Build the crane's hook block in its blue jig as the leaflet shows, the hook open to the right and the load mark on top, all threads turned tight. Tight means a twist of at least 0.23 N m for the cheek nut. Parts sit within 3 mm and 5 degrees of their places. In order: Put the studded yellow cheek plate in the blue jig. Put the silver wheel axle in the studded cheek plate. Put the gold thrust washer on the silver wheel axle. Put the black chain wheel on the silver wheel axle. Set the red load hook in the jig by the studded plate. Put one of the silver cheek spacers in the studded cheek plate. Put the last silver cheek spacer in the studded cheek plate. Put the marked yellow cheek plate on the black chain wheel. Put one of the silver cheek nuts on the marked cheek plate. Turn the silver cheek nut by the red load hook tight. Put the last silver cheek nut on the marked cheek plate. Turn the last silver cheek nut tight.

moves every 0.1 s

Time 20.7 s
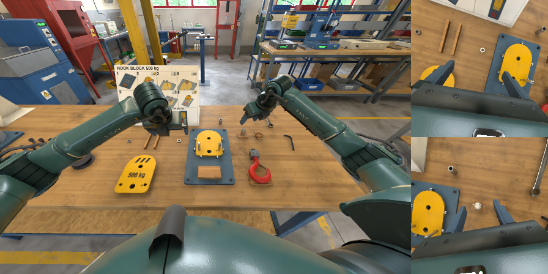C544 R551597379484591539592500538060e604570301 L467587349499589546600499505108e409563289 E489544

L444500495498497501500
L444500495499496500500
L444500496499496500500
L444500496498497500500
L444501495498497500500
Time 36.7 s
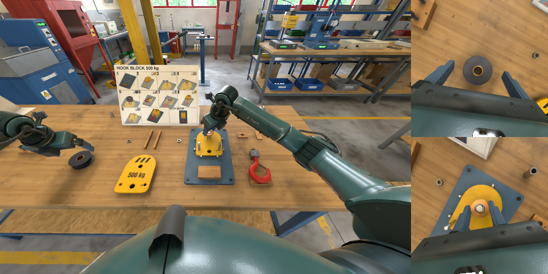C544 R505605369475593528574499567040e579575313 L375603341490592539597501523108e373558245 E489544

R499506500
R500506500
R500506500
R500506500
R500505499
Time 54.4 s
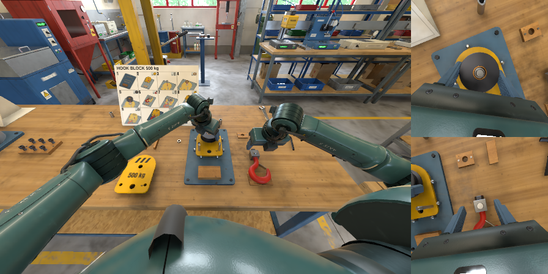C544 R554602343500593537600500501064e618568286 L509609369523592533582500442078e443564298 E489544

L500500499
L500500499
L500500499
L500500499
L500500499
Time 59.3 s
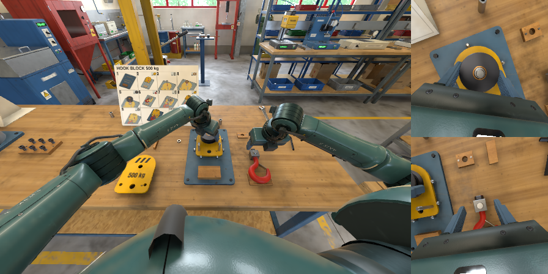C544 R554602343500593537600500501064e618568286 L508610369524591533582499443077e442565298 E489544

L498500502
L498501503
L499501504
L500500504
L500500504
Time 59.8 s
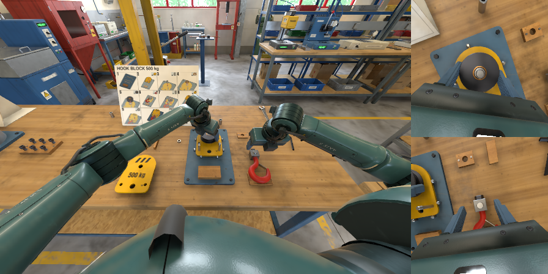C544 R554602343500593538600500501064e618568287 L508610370524592532582499443077e443564299 E489544

L501500504
L502500504
L503500504
L503500503
L504500502
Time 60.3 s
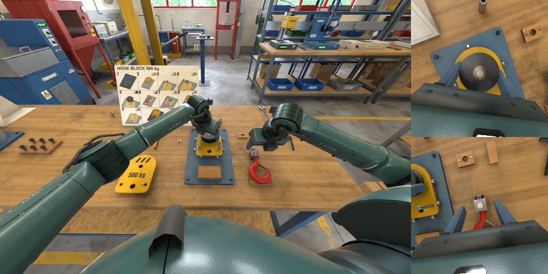C544 R554602343500593538600500501064e618568287 L509610370523592532582499443077e444564299 E489544

hold
L503500500
L502500499
L501500499
L501500498500499499500
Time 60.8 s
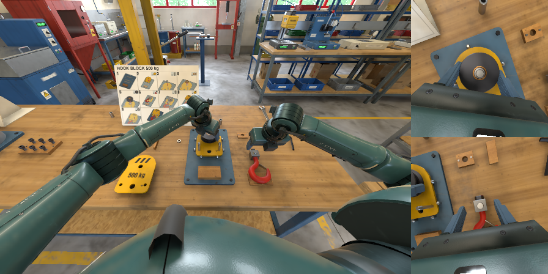C544 R554602343500593537600500501064e618568286 L509609370523592533583500444077e443564298 E489544

L500500498
L501500499
L502500499
L501501499
L501501498
L501501497
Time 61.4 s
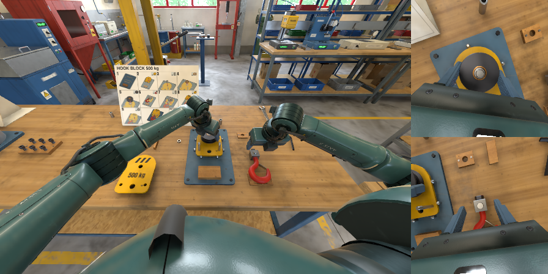C544 R554602343500593537600500501064e618568286 L509610369523591534583499445077e443565298 E489544

hold
L500501496
L500501495
hold
L499501496
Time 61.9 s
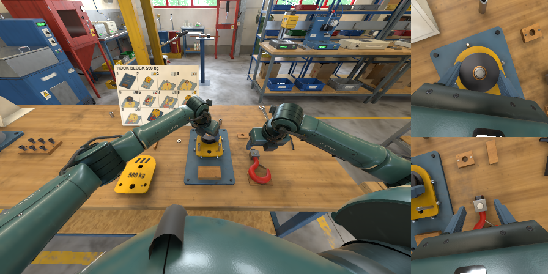C544 R554602343500593537600500501064e618568286 L509609369523591534583499445077e442565298 E489544

hold
L498501495
L497501495
L497501496
L497501498499500501500
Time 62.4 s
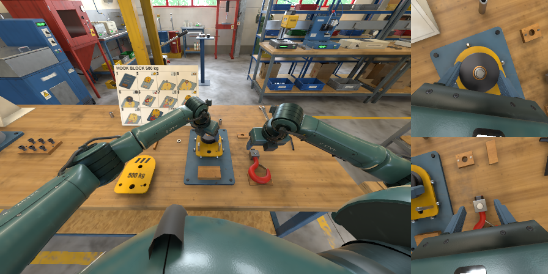C544 R554602343500593537600500501064e618568286 L508609368524591535583499445077e441565298 E489544

L498500500
L499499502499499501500
L499498503
L500498503
L500499502
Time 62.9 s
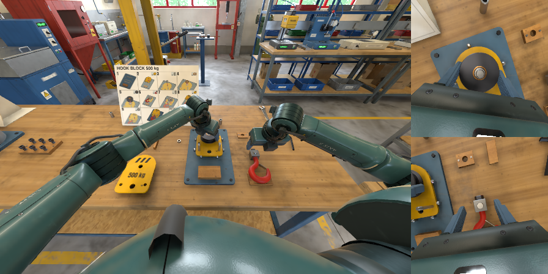C544 R554602343500593537600500501064e618568286 L508610369523591533584499445077e442565298 E489544

L500500502
L500500501
L500501501
L499501502
L498501502
L497501503
hold
L497501504
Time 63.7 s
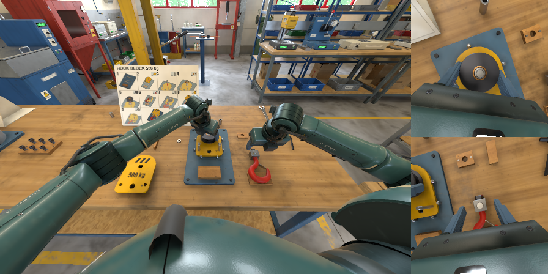C544 R554602343500593537600500501064e618568287 L508610370524591534583498445077e442565298 E489544

L496501504
L495501505
hold
L496501506
L495501507
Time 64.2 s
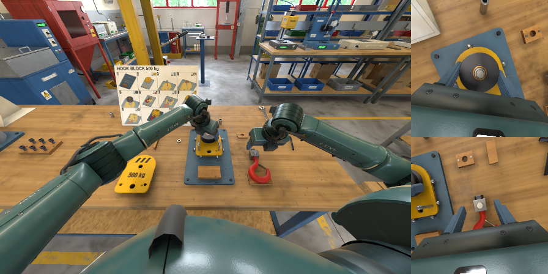C544 R554602343500593538600500501064e618568287 L508610370524591533583498445077e442565299 E489544

L496502506
L496501504
L497501502502500501500
L498501500
L498501499501501501500
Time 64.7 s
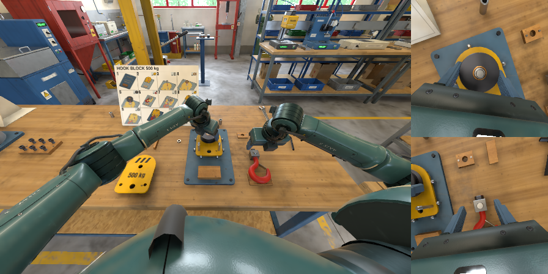C544 R554602343500593537600500501064e618568286 L508610370524591534583499444077e442565298 E489544

L499502498
L499502498500500501500
hold
L500502499
hold
L500501500
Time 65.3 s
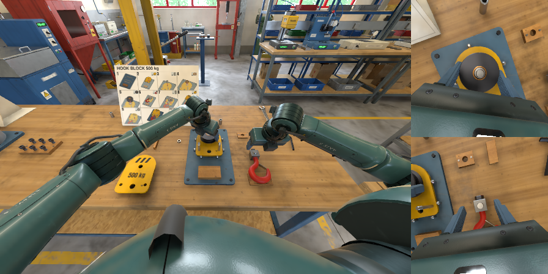C544 R554602343500593537600500501064e618568286 L508610369524591534583499444077e442565298 E489544

L500501501
L501501501
L502501501
L502501503
L502501503
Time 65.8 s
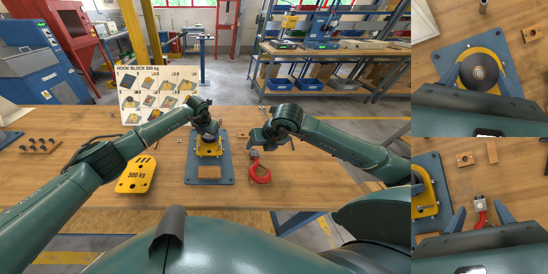C544 R554602343500593537600500501064e618568287 L508610370523591533583499444077e443564299 E489544

L503501502
L504500503
hold
L505500504
L505500503
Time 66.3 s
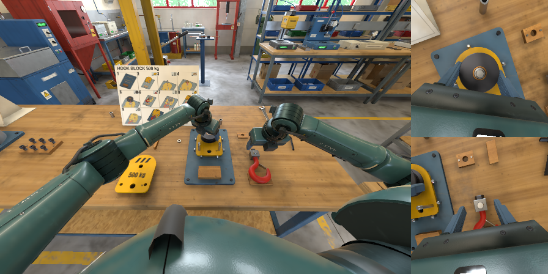C544 R554602343500593538600500501064e618568287 L509610370522592533583500444077e444564299 E489544

L505500502
L503500501
L502500499501499499500
L501500498501499499500
L500500498
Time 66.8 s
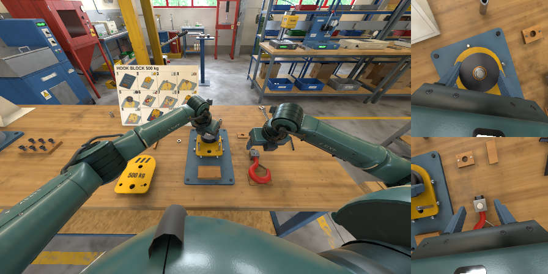C544 R554602343500593537600500501064e618568286 L509609369523591534584500445077e443564298 E489544

L499500498
L499500499500499500500
L499501500
hold
L500501499
L501501499
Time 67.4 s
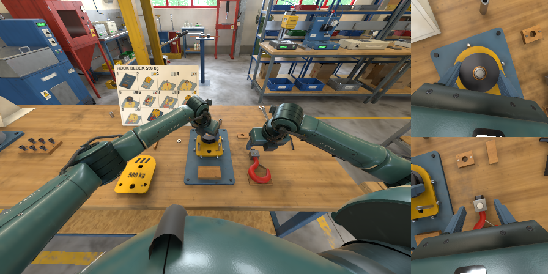C544 R554602343500593537600500501064e618568286 L508610369523591534584499446077e442565298 E489544

hold
L502501499
L503501497
hold
L504500496
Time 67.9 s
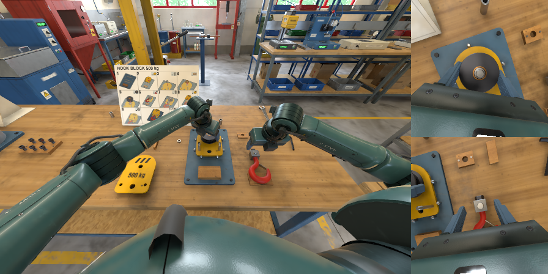C544 R554602343500593537600500501064e618568286 L509609369522591535584500446077e442565298 E489544

L505500495
L506501494
L506500494
L506500493
L505501494
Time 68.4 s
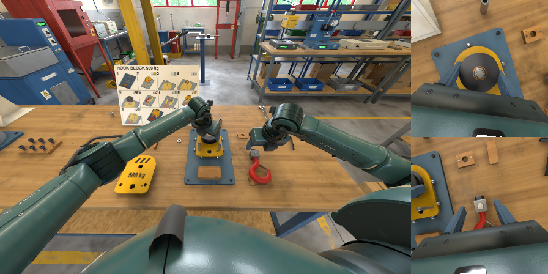C544 R554602343500593537600500501064e618568286 L509609368521591536585501447077e442565298 E489544

L504500496
L503500497498500499500
L502500499
L502500500
L501500501
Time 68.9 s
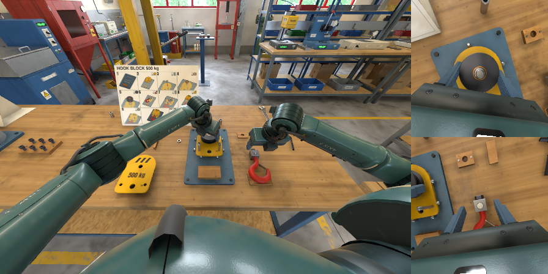C544 R554602343500593537600500501064e618568286 L509610369522591535585500447077e442565298 E489544

L501500502
L500500502
hold
hold
L500500500
L499500499
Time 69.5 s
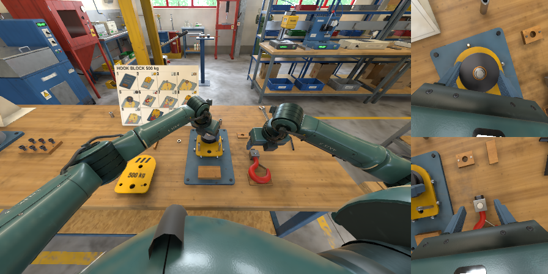C544 R554602343500593537600500501064e618568286 L509610369523591534585499447077e442565298 E489544

L498501499
L498501498
L498501497
L498501497
L497502497
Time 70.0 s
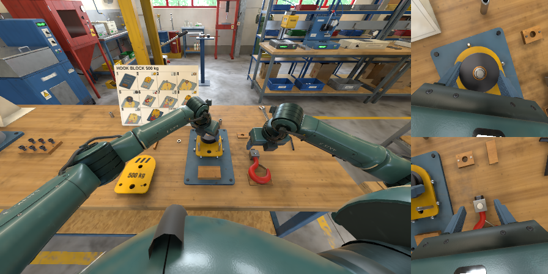C544 R554602343500593537600500501064e618568286 L508609369523591535585499447077e441565298 E489544

L496502497
L495502496
L495502495
L495502496
L496502497
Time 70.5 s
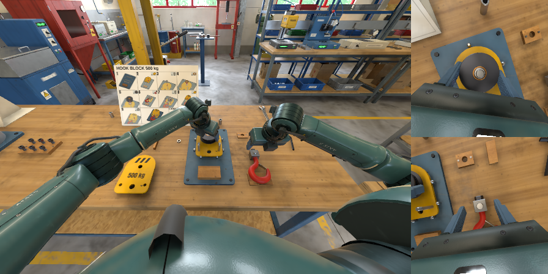C544 R553602343500593537600500501064e618568286 L508609369524590536584499446077e440565298 E489544

L498502499
L499502500
L500502502
L500502502
L501501503
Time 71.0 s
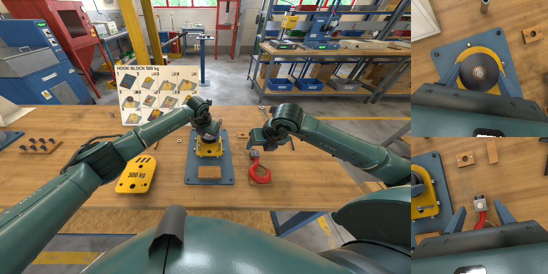C544 R554602343500593537600500501064e618568287 L509610369523591534584499446077e442565298 E489544

L501501502
hold
L500501501500501500500
hold
hold
L500499500500500500500
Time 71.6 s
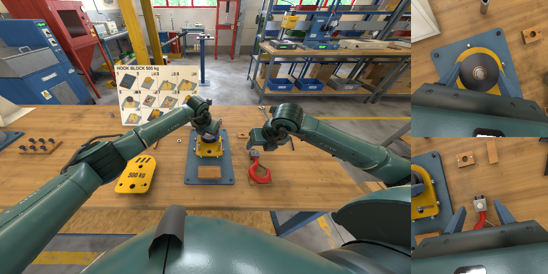C544 R554602343500593537600500501064e618568287 L509610370523591534584499446077e443564298 E489544

hold
hold
hold
hold
L500498500
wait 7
L500500500500500500515
hold
hold
hold
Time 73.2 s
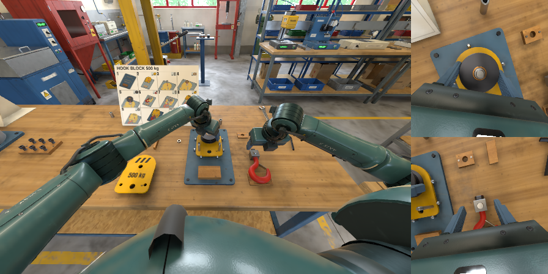C544 R554602343500593537600500501064e618568286 L509609369523591534584498446084e443564298 E489544

hold
hold
R500502500500500500488 L500499500
R500510501500501500500 L500491500501500501500
R500518501500502500500 L501481501
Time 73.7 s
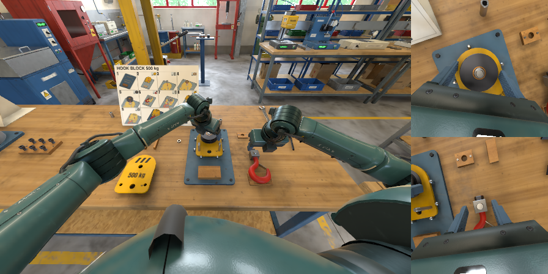C544 R554605343500593537600500500052e618569286 L509607369523591534584500446092e442564299 E489544

R500523501 L500471501501498500500
R499524501 L494467500501496500468
R500521500 L476470499502491500500
R500515499500500500467 L458479498503487500500
R500507500 L447489497503487500500
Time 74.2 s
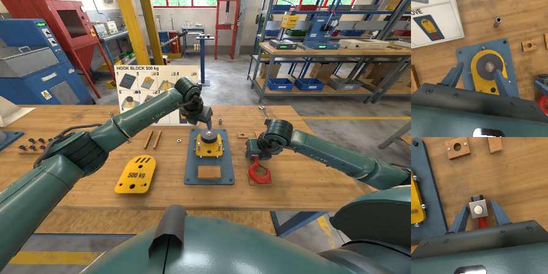C544 R553615343500593537600500499047e617572284 L496593369517590541591501459066e433558299 E489544

L445496496503489500500
R500500500 L444500496502490500500
L444500496502490500500
L444500496503490500500
L445500496503490500500
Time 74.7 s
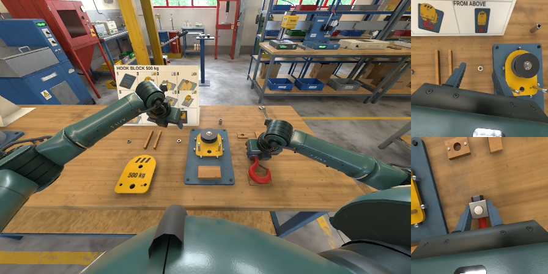C544 R553616343500593537600500499034e617572284 L466592367509587548597503477060e411561291 E489544

L444500496502490500500
L444499496502490500500e469504477
L444500495502491500500
L444500495502491501500
L444499495502490501500
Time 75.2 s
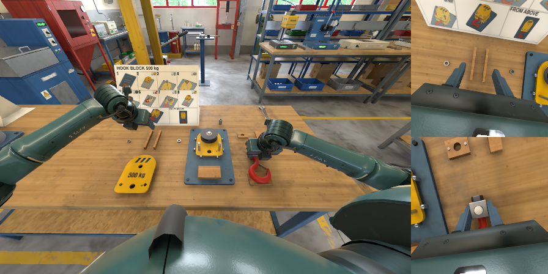C544 R553615343500593537600500499034e617572284 L436592365499585552600504495060e394562279 E489544

L444499496503490500500
L444500496503490500500
L444500495503490500500
L444499495503490500500
L443499495502490500500
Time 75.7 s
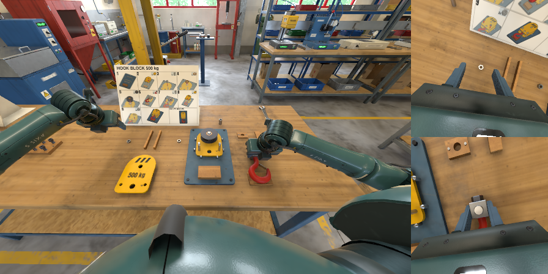C544 R553615343500593537600500499034e617572284 L406591362490582556599503513060e383560265 E489544

L443499495502490500500
L444499495503490500500
L444500494503490501500
L444500494503490501500
L444499495503490500500
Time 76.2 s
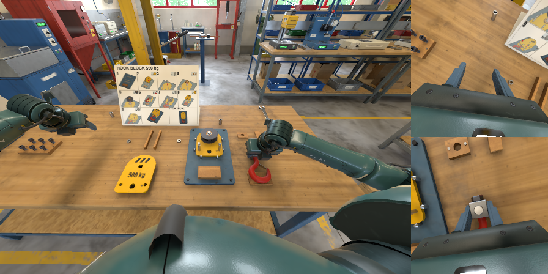C544 R553615343500593537600500499034e617572284 L376591360479579557595502532060e377558256 E489544

L444499495503490500500
L446500495502491500500
L451499494502491500500
L463499496502493500500
L475499497502496501500
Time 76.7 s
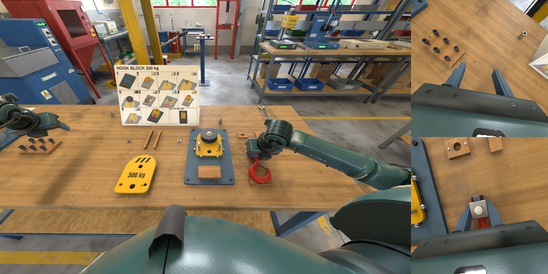C544 R553615343500593537600500499034e617572284 L351591358471577556589500545060e375557252 E489544

L488500499501498501500
hold
hold
R500498500
R500491500
R499481500
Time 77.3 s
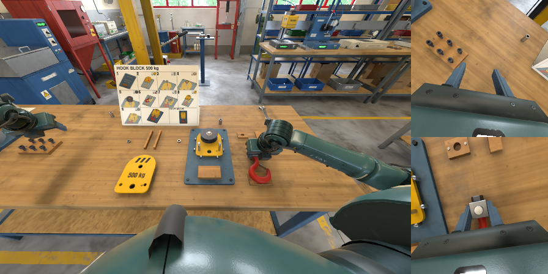C544 R553615343500593537600500499034e617572284 L349591357470577556589501547060e375557252 E489544

R496466500
R490455500
R478456501
R466463503e470500536
R456477504e466493540 L499500500
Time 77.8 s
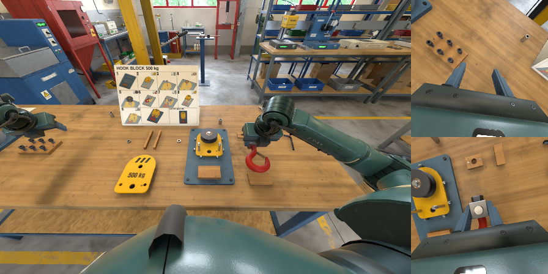C544 R545596344500593538600500499034e610571295 L349591357470577556588501547060e375557252 E489544

R451487504e464486540
R449495504e464483537
R449497504e464480533
R450502504e462486527
R452507503e461498520
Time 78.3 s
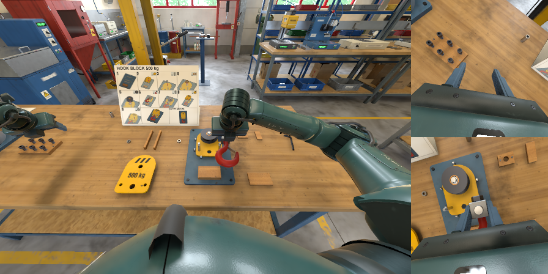C544 R519595346501592538600499499034e590563313 L349591357470577556588501547060e375557252 E489544

R461519502e466508511
R472526501e477513504
R485524500e489510500
R494515500e497507498
R499507499
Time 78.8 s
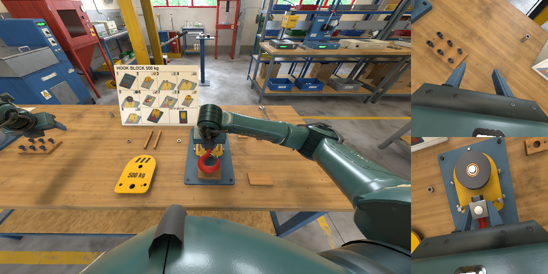C544 R506606348501592538600499499034e579567316 L349591357470577556589501547060e375557252 E489544

R500504498
R500501499
R501499499498500500500
R501498499
R500498499
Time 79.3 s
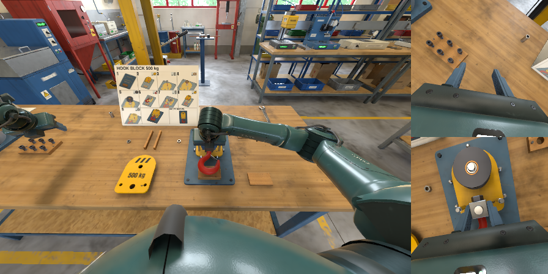C544 R506608347501593538600499499034e579568315 L349591357470577556589501547060e375557252 E489544

hold
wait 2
R500499499499499500500
R501501500
R502502500499499500500
R502503500
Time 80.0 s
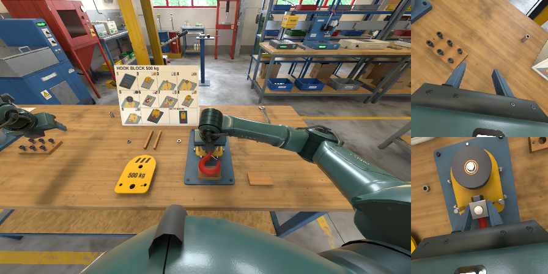C544 R506609348500593537600499501034e579569315 L349591357470577556589501547060e375557252 E489544

R501503499
R500504499
R500503499
R500503499
R500503500
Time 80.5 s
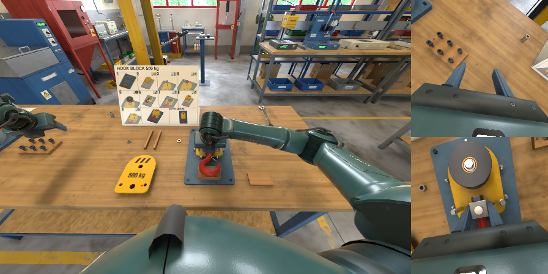C544 R506612348500593537600500501034e580570315 L349591358470577557589501547060e375557252 E489544

R500505499
hold
R500506499
R500498500
hold
hold
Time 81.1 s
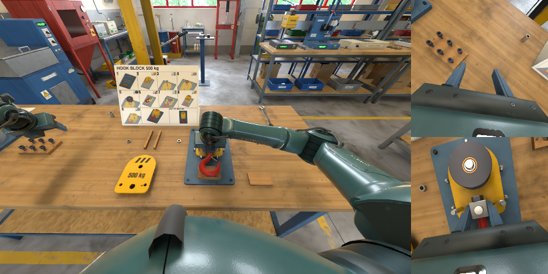C544 R506611348500593538600499501034e580570314 L349591357470577556589501547060e375557252 E489544

hold
hold
hold
R500500499500500500510
R500501499500499500507
hold
